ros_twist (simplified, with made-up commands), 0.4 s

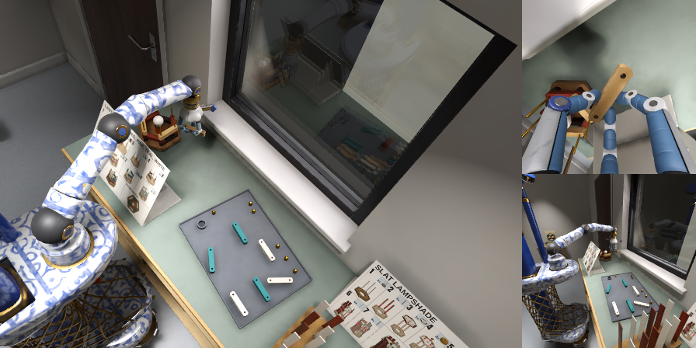R 681 133 179, 0 1 -100, -84 -54 -1, 22, tips 0 -22 147, 15 10 145, -14 10 145. Base. Camera 60 -658 1423, 47 30 -83, 71 -69 15

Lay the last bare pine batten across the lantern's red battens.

twist: {linear: {x: 0.001, y: -0.001, z: 0.000}, angular: {x: 0.00, y: 0.00, z: 0.00}}
gripper: {position: 0.007}
thumb: {thumb_x: 0.000, thumb_y: 0.000, thumb_z: 0.000}
index: {index_x: 0.000, index_y: 0.000, index_z: 0.000}
middle: {middle_x: 0.000, middle_y: 0.000, middle_z: 0.000}
cmd_vel: {linear: {x: 0.002, y: 0.183}, angular: {z: 0.007}}
